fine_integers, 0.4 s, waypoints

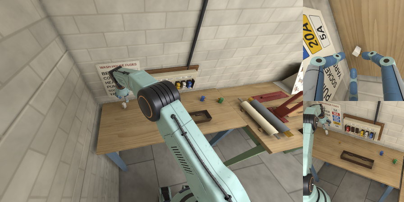R 612 380 955, 26 6 -96, -82 54 -19, 46, tips 0 -31 147, 27 15 147, -27 16 147. Base. Head -3 48. Camera 50 207 1535, 67 -3 -75, -4 -100 0
61151,37980,95544,-13913,25217,-1105,4614,0,-3105,14662,2700,1526,14671,-2699,1555,14669,0,0,0,-438,8423

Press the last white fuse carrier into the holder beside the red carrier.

62437,39925,91944,-13848,25105,-1095,4626,0,-3091,14654,2664,1522,14666,-2660,1554,14663,1,-2,-1,-438,8420
